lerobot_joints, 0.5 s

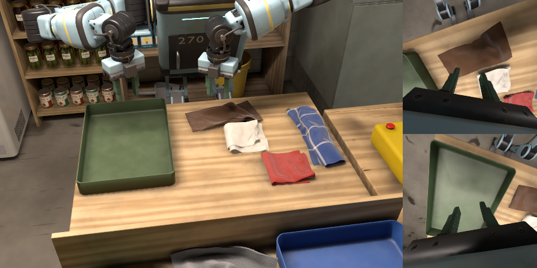R joints 132 58 -87 115 101 -100 28, 453 -280 153, 0 -2 -100, -50 87 -2, 45. L joints 147 11 -109 103 116 -73 54, 423 -4 112, -3 1 -100, 49 87 -1, 45. Torso joints 369. Base. Camera 1527 -199 832, -78 10 -62, 14 99 -1
{"right_j1.pos": 132.4, "right_j2.pos": 57.8, "right_j3.pos": -87.3, "right_j4.pos": 114.9, "right_j5.pos": 101.2, "right_j6.pos": -99.9, "right_j7.pos": 28.0, "right_grip.pos": 41, "left_j1.pos": 146.9, "left_j2.pos": 10.5, "left_j3.pos": -109.2, "left_j4.pos": 102.9, "left_j5.pos": 116.1, "left_j6.pos": -72.7, "left_j7.pos": 53.7, "left_grip.pos": 41, "t1.pos": 369.2, "forward.pos": 0.0, "left.pos": 0.0, "turn_left.pos": 0.0}

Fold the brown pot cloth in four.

{"right_j1.pos": 132.4, "right_j2.pos": 57.8, "right_j3.pos": -87.3, "right_j4.pos": 114.9, "right_j5.pos": 101.3, "right_j6.pos": -99.9, "right_j7.pos": 28.0, "right_grip.pos": 41, "left_j1.pos": 147.5, "left_j2.pos": 1.8, "left_j3.pos": -112.7, "left_j4.pos": 98.2, "left_j5.pos": 117.5, "left_j6.pos": -68.6, "left_j7.pos": 72.3, "left_grip.pos": 41, "t1.pos": 369.0, "forward.pos": 0.0, "left.pos": 0.0, "turn_left.pos": 0.0}
